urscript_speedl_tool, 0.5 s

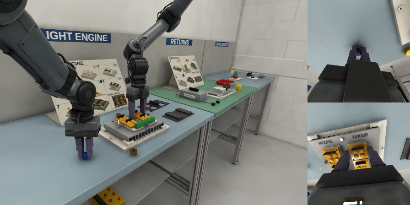R -59 312 765, 0 100 0, 66 0 75, 57. L -207 359 509, 0 100 0, 100 0 6, 17. Base. Camera 381, 2 32 95, 100 -5 0

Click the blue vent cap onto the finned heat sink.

speedl(in_tool([0.074, 0.146, -0.082, 0.01, 0.00, -0.04]), a=5) # right
rq_move(174) # right
speedl(in_tool([0.140, 0.057, -0.118, 0.00, 0.01, -0.41]), a=5) # left
rq_move(254) # left
set_base([0.000, 0.000, 0.000])
